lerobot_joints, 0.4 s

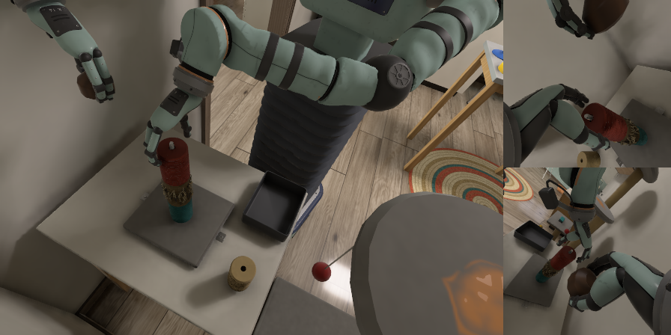R joints 75 32 -36 38 125 -105 -37, 616 -178 378, 0 0 -100, 9 100 0, 44, tips 13 11 104, 17 68 106, 3 67 105. L joints 67 5 -49 64 51 -100 93, 574 -59 295, -1 1 -100, -100 -7 1, 70, tips 13 2 105, 18 -81 105, 4 -80 105. Torso joints 340. Base. Camera 766 217 672, -54 -28 -79, -62 77 15
{"right_j1.pos": 74.6, "right_j2.pos": 32.3, "right_j3.pos": -35.7, "right_j4.pos": 38.2, "right_j5.pos": 124.8, "right_j6.pos": -105.1, "right_j7.pos": -37.1, "right_grip.pos": 55, "right_thumb_x.pos": 13.2, "right_thumb_y.pos": 10.5, "right_thumb_z.pos": 104.4, "right_index_x.pos": 17.5, "right_index_y.pos": 68.0, "right_index_z.pos": 105.6, "right_middle_x.pos": 2.8, "right_middle_y.pos": 66.9, "right_middle_z.pos": 105.3, "left_j1.pos": 67.2, "left_j2.pos": 4.6, "left_j3.pos": -49.0, "left_j4.pos": 63.7, "left_j5.pos": 50.6, "left_j6.pos": -99.9, "left_j7.pos": 93.4, "left_grip.pos": 87, "left_thumb_x.pos": 12.8, "left_thumb_y.pos": 2.0, "left_thumb_z.pos": 104.6, "left_index_x.pos": 17.7, "left_index_y.pos": -80.6, "left_index_z.pos": 105.4, "left_middle_x.pos": 3.5, "left_middle_y.pos": -80.4, "left_middle_z.pos": 105.4, "t1.pos": 339.8, "forward.pos": 0.0, "left.pos": 0.0, "turn_left.pos": 0.0}

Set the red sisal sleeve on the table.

{"right_j1.pos": 74.7, "right_j2.pos": 32.2, "right_j3.pos": -35.7, "right_j4.pos": 37.9, "right_j5.pos": 124.7, "right_j6.pos": -105.1, "right_j7.pos": -37.3, "right_grip.pos": 37, "right_thumb_x.pos": 14.6, "right_thumb_y.pos": 25.3, "right_thumb_z.pos": 102.5, "right_index_x.pos": 17.0, "right_index_y.pos": 57.3, "right_index_z.pos": 104.5, "right_middle_x.pos": 3.9, "right_middle_y.pos": 61.4, "right_middle_z.pos": 104.4, "left_j1.pos": 65.4, "left_j2.pos": 4.3, "left_j3.pos": -50.8, "left_j4.pos": 62.1, "left_j5.pos": 47.5, "left_j6.pos": -95.2, "left_j7.pos": 92.6, "left_grip.pos": 87, "left_thumb_x.pos": 12.9, "left_thumb_y.pos": 1.7, "left_thumb_z.pos": 104.0, "left_index_x.pos": 17.7, "left_index_y.pos": -80.7, "left_index_z.pos": 104.9, "left_middle_x.pos": 3.5, "left_middle_y.pos": -80.4, "left_middle_z.pos": 104.7, "t1.pos": 339.8, "forward.pos": 0.1, "left.pos": -0.1, "turn_left.pos": 0.0}
